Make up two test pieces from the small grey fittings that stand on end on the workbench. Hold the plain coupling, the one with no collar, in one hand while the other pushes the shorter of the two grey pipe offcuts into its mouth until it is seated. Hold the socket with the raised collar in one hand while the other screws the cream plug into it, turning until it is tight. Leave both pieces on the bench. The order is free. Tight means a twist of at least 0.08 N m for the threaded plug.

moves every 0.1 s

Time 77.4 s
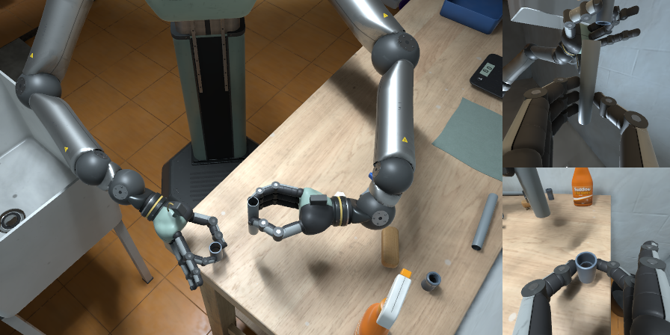C555 R481724349581538456454496411020t500480644i523584643m500518646r477584643e372694439 L501696354400496497503500400016t500518645i523484647m500484647r477484647e577665437

R505500504 L474507493499498522500
R504501504500498500500 L480508493500498517500
R504501503 L485509495500499513500
R503500502 L491506498499499509500
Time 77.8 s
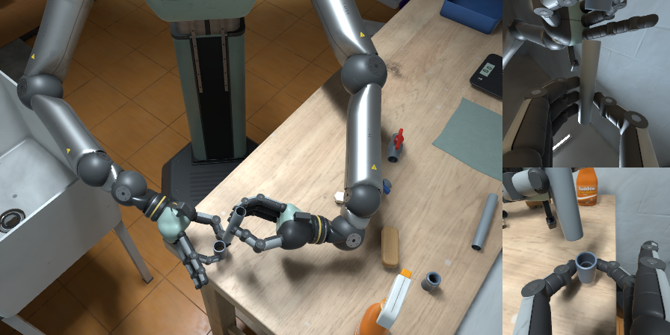C555 R483725350582538458456496410020t500480644i523584643m500518646r477583643e373694438 L493699351404472496504500400016t500518645i523484647m500484647r477484647e561676433

R502500502 L495505500500499505500
L498501501
L499499502500500501500
hold
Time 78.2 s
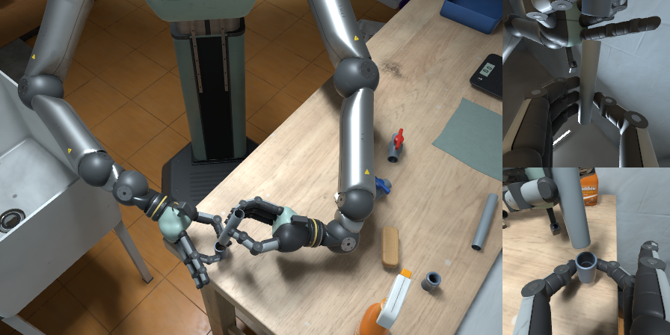C555 R483725351582538458456496410020t500480644i523584643m500518646r477583643e374695438 L492700351405469495505500400016t500518645i523484647m500484647r477484647e557678432

hold
hold
L499500502
L498502501
L497503501
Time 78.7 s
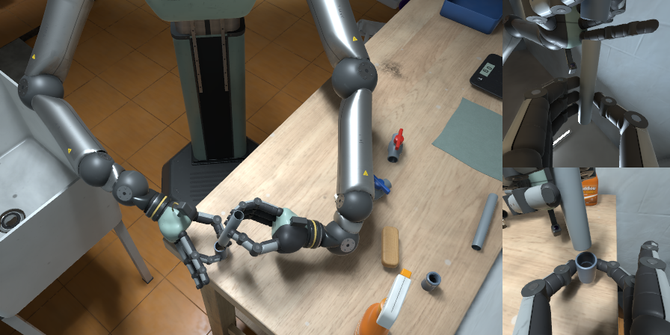C555 R483725351582538458456496410020t500480644i523584643m500518646r477583643e374695438 L492701350405469495505500400016t500518645i523484647m500484647r477484647e556678432

L497502502
L498503502
L499503502500500501500
L498503501
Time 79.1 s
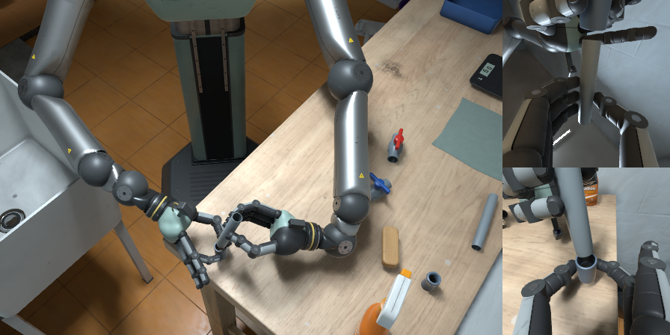C555 R483725351582538458456496410020t500480644i523584643m500518646r477583643e374695438 L491703350405468495505500400016t500518645i523484647m500484647r477484647e554678431

L497503501
L498502502
L499502502
L499503502
